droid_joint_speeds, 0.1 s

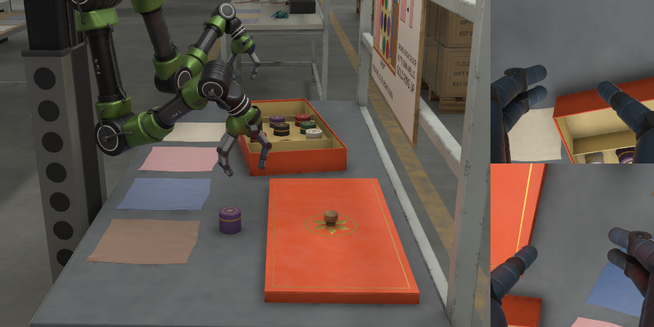R joints 22 0 125 31 -97 141, 458 -312 913, -1 1 -100, -87 -48 0, 71, tips 0 -44 145, 12 43 147, -12 43 146. L joints 62 13 116 38 -106 131, 344 579 944, 0 1 -100, 100 -10 0, 50, tips 0 34 145, 12 -33 147, -12 -33 147. Torso joints 600. Base. Camera 656 -1844 1480, -12 93 -34, 99 12 -2

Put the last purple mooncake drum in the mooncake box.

[0.54, 0.11, -0.25, 0.12, 0.00, -0.26, 0.44, 0.000, 0.000, 0.000, 0.000, 0.000, 0.000, 0.000, 0.000, 0.000, 0.00, 0.00, 0.00, 0.00, 0.00, 0.00, 0.60, 0.000, 0.000, 0.000, 0.000, 0.000, 0.000, 0.000, 0.000, 0.000, 0.000, 0.000, 0.000, 0.00]
